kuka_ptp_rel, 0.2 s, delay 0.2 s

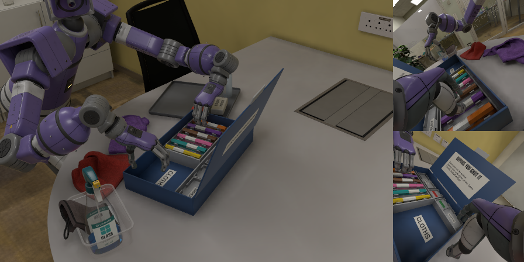R joints 52 56 3 113 62 -80 4, 523 -347 133, 8 2 -100, 96 26 8, 72, tips 15 3 124, 21 90 126, 4 91 125, -13 91 121. L joints 97 12 -46 58 91 -92 -69, 570 -4 77, -8 -12 -99, 27 95 -13, 21, tips 15 -29 125, 21 -64 125, 4 -65 126, -13 -65 122. Torso joints 318. Base. Camera 966 -1146 847, -28 78 -56, 95 32 -4

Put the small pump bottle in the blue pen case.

R: GRIP(71.9)
L: PTP_REL {A1 -1.34, A2 4.24, A3 1.82, A4 8.57, A5 -1.76, A6 2.68, A7 9.07}
L: GRIP(27.3)
L: SET_thumb({thumb_x -0.1, thumb_y 2.7, thumb_z 0.0})
L: SET_index({index_x 0.0, index_y -1.7, index_z 0.0})
L: SET_middle({middle_x 0.0, middle_y -2.5, middle_z 0.0})
L: SET_ring({ring_x 0.0, ring_y -1.7, ring_z 0.0})
